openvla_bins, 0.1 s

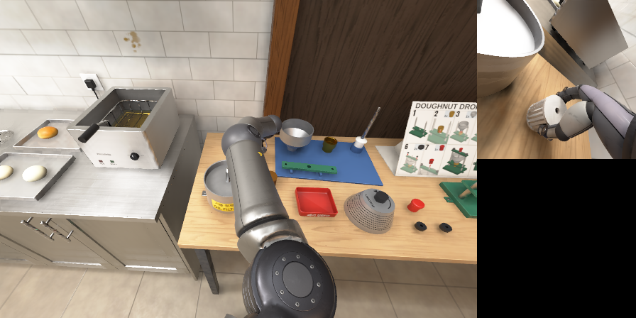R 25 -16 850, 0 71 71, -92 -28 28, 46, tips 12 10 105, 20 70 105, 5 69 105, -8 34 51. Base. Head -61 45. Camera 647, 0 -71 -71

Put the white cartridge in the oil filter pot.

128 116 115 128 121 121 99 128 128 128 128 128 128 128 128 128 128 128 128 128 128 128 128 128
